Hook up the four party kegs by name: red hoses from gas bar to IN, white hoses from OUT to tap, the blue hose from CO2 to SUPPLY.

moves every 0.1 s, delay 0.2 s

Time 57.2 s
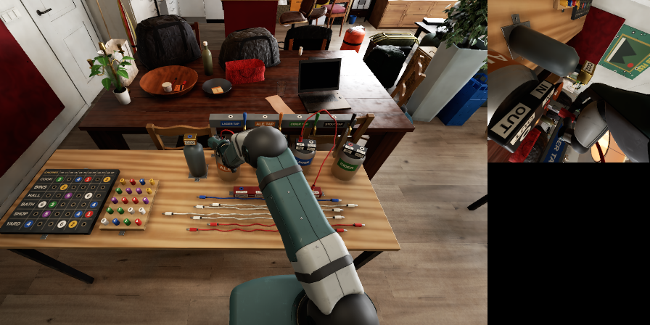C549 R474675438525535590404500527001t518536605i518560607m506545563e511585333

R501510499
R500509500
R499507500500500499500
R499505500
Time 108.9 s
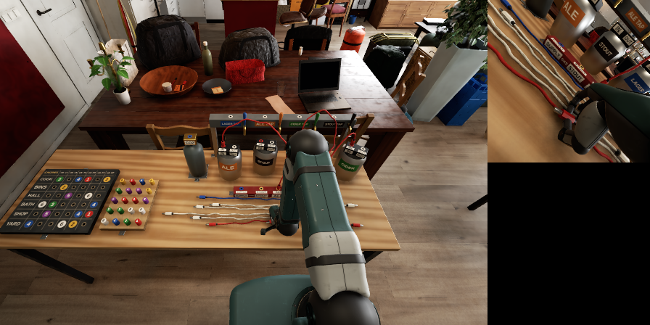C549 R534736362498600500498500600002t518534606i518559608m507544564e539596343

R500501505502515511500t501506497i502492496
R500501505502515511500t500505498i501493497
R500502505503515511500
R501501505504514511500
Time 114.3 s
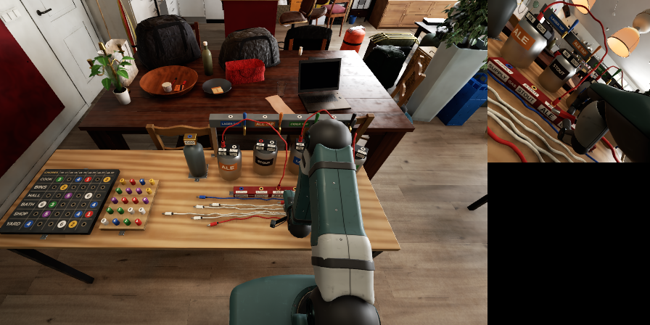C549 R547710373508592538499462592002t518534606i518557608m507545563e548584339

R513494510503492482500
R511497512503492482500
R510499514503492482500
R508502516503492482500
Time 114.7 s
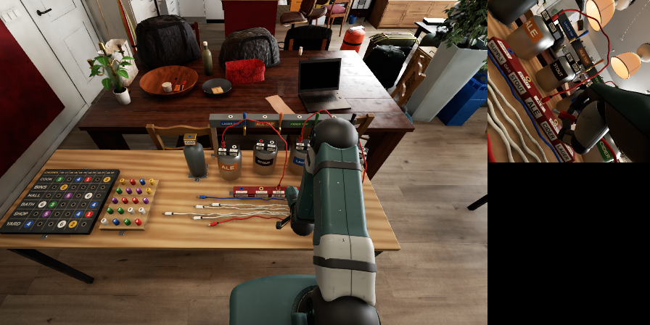C549 R554707378529585545477461589002t518534606i518557608m507545563e550584338

R507503518502492482500
R507504518502493482500
R507504518503493482500
R506505518503493482500
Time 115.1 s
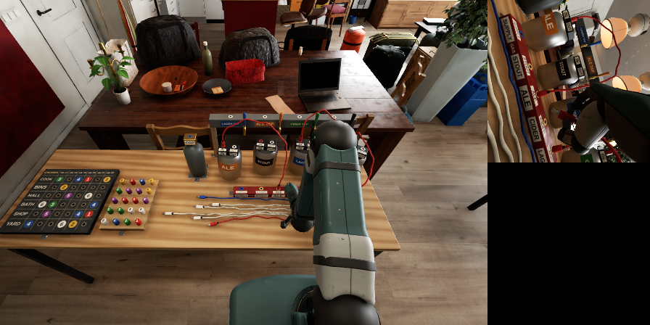C549 R558708384542575551460466585002t518534606i518557608m507545563e551588340

R506505519502493482500
R507504519502494482500
R507504518503494482500
R507505518503494481500
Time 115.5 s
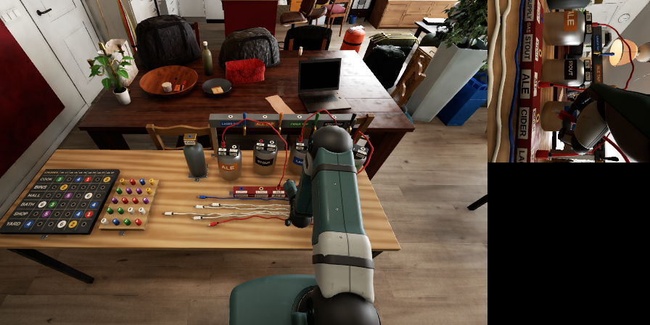C549 R561709393555560558444475579002t518534606i518557608m507545563e551593341

R506506518502495481500
R506509517502496483500
R505512514502496486500
R503514509501498491500
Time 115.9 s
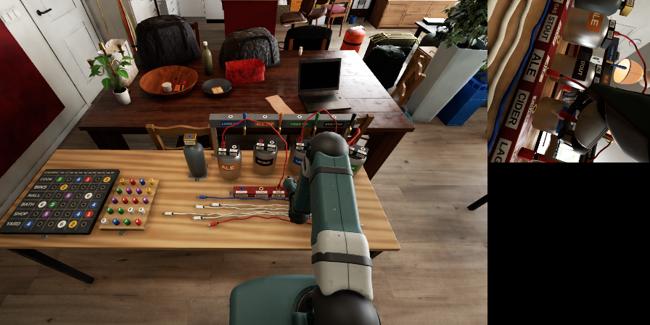C549 R565711401564539565432491573002t518534606i518557608m507545563e551601343

R501514504
R500509500
R500504499500500500500
hold
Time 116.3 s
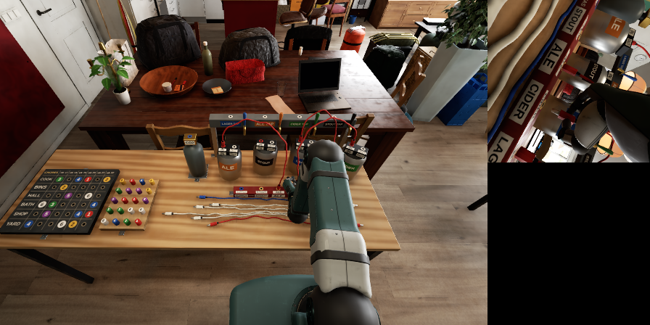C549 R566716404566534567430496571002t518534606i518557608m507545563e552607344

hold
hold
R499500501
R500502503
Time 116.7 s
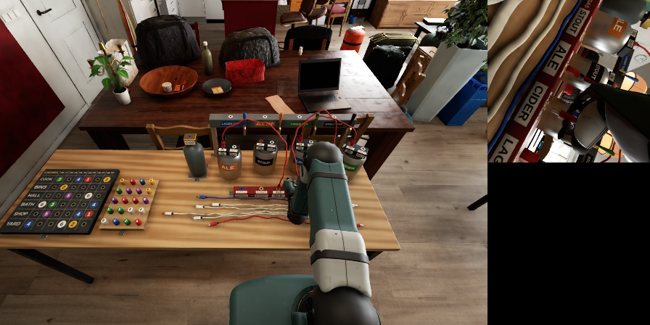C549 R566716404566533567430496571002t518534606i518557608m507545563e552608344

R501504504
R501506503
R500508501
R500507500
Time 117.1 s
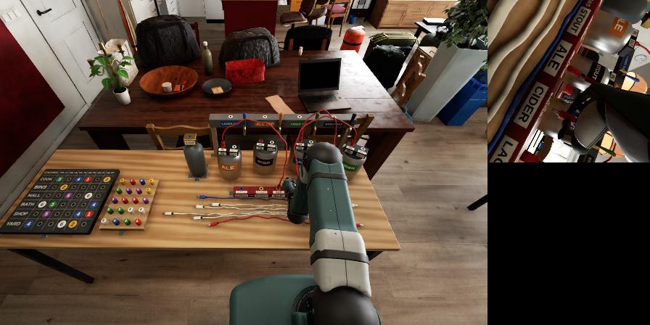C549 R566718405566533567430496571002t518534606i518557608m507545563e552609344

R500506500
R500505497503500499500
R499506495505500498500
R500509496504500499500
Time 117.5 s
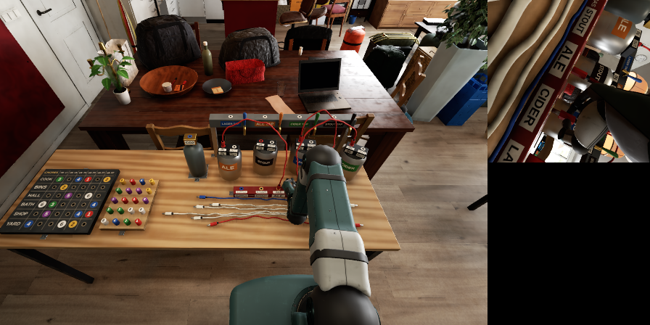C549 R566720405566533567430495571002t517534606i518557608m507545563e552612345

R500512497
R501512497
R501511498
hold
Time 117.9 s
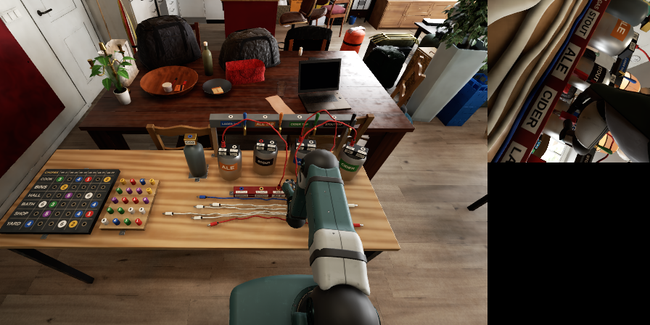C549 R566720405566528569430492571001t514535606i518558608m507545563e552616345

hold
hold
R501505499
R501500499
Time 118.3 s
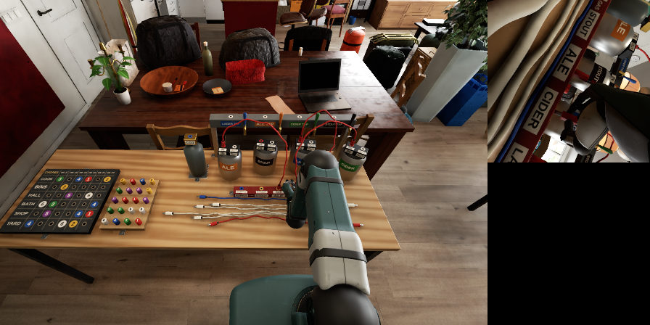C549 R566721405566528569430492571001t514535605i518558608m507545563e552616345

R501497500
R500492501
R500492501
R500496500500500499500
